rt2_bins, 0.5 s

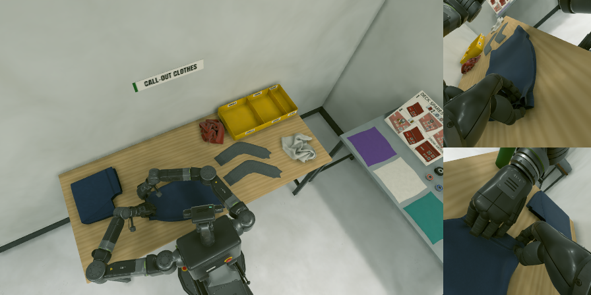R 497 202 51, 0 -8 -100, 0 100 -8, 0, tips 16 51 119, 20 60 126, 4 55 125, -13 51 122, -28 53 109. L 390 230 25, 0 -7 -100, 1 100 -7, 21, tips 15 -28 124, 21 -64 125, 4 -65 125, -12 -65 121, -28 -66 109. Base. Camera -162 100 1736, 40 -25 -88, -46 -89 4

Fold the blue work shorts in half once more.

0 128 128 128 128 128 128 255 128 128 128 128 128 128 128 128 128 128 128 128 128 128 128 129 132 133 121 127 128 165 128 133 128 128 123 128 128 123 128 128 123 128 128 123 128 128 128 128
